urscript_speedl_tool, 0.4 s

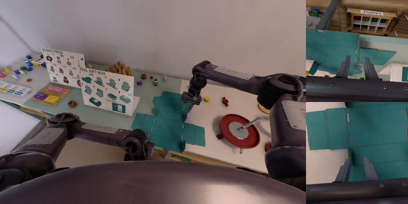R 222 593 358, -15 94 -30, -96 -7 26, 30. L -36 613 166, 16 81 56, -97 1 25, 30. Base. Head 0 54. Camera 700, 0 81 58, 100 0 0

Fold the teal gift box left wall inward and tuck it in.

speedl(in_tool([-0.059, -0.028, 0.027, 0.17, 0.30, 0.01]), a=5) # right
rq_move(185) # right
speedl(in_tool([0.005, 0.006, -0.001, -0.02, -0.04, 0.01]), a=5) # left
rq_move(185) # left
set_base([0.000, 0.000, 0.000])
set_head([0.00, 0.00])
